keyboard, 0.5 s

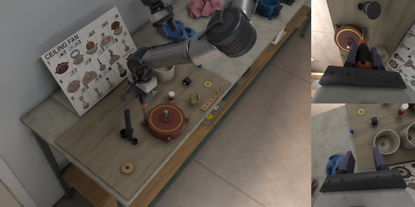R 61 926 1172, 48 75 -46, -68 0 -73, 50. L -48 899 765, 0 100 -1, -73 0 68, 33. Base. Camera 1105, 0 78 63, 100 0 0

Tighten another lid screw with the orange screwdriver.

L> q59 x33
